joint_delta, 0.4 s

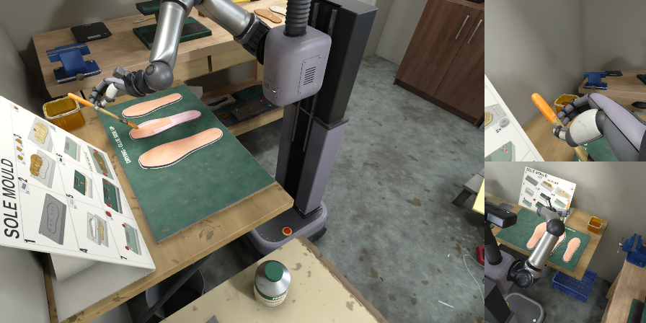R joints 134 12 40 95 67 78 3, 632 -110 162, 84 1 -55, 6 -99 8, 9, tips 12 28 104, 19 51 104, 5 48 105, -9 36 47. Torso joints 704. Base. Camera 642 639 597, -37 -59 -72, -84 54 0

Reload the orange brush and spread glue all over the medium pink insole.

R486486498557493525566491t500511497i500497499m500491496r500500501 B500500500
